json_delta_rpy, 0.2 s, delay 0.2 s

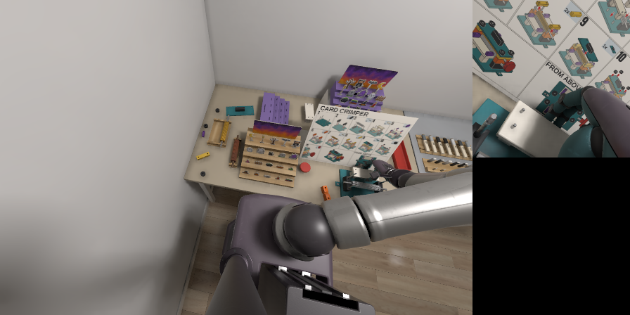R 418 -402 66, -1 -1 -100, 100 1 -1, 45, tips 15 17 124, 24 77 125, 6 77 126, -10 43 56, -22 42 51. Base. Camera 2 163 882, 42 8 -90, 19 -98 0

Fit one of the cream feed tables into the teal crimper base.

{"arm": {"position": {"x": 0.8, "y": -0.4, "z": -0.6}, "grip": 0.46, "thumb": {"thumb_x": -0.6, "thumb_y": -16.9, "thumb_z": 2.9}, "index": {"index_x": 0.5, "index_y": 8.1, "index_z": 1.1}, "middle": {"middle_x": 0.7, "middle_y": 8.1, "middle_z": 1.5}}}
